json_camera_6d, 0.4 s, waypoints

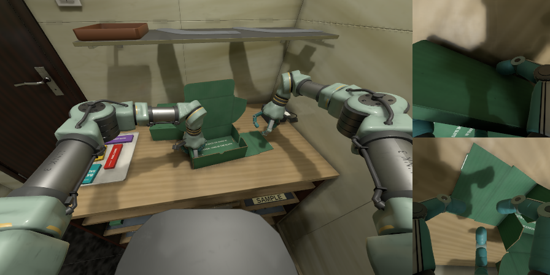R 277 -33 688, -21 76 62, -94 2 -35, 48, tips 0 -32 133, 27 16 133, -28 16 133. L -59 81 667, -6 71 70, -95 -26 18, 48, tips 0 32 135, 27 -16 132, -27 -16 132. Base. Head 0 43. Camera 518, 0 -73 -68
{"right": {"position": [0.277, -0.033, 0.688], "rotation": [0.278, 0.653, -0.705, -0.937, 0.023, -0.348], "gripper": 0.048, "thumb": [0.000, -0.032, 0.133], "index": [0.027, 0.016, 0.133], "middle": [-0.028, 0.016, 0.133]}, "left": {"position": [-0.059, 0.081, 0.667], "rotation": [-0.309, 0.658, -0.687, -0.949, -0.259, 0.179], "gripper": 0.048, "thumb": [0.000, 0.032, 0.135], "index": [0.027, -0.016, 0.132], "middle": [-0.027, -0.016, 0.132]}, "base": [0.000, 0.000, 0.000], "head": [0.001, 0.751]}

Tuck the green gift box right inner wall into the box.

{"right": {"position": [0.295, -0.006, 0.723], "rotation": [0.277, 0.654, -0.704, -0.947, 0.061, -0.316], "gripper": 0.048, "thumb": [0.000, -0.031, 0.132], "index": [0.028, 0.016, 0.132], "middle": [-0.028, 0.016, 0.133]}, "left": {"position": [-0.060, 0.095, 0.679], "rotation": [-0.313, 0.654, -0.689, -0.946, -0.277, 0.167], "gripper": 0.059, "thumb": [0.000, 0.030, 0.134], "index": [0.033, -0.026, 0.140], "middle": [-0.033, -0.020, 0.138]}, "base": [0.000, 0.000, 0.000], "head": [0.001, 0.751]}
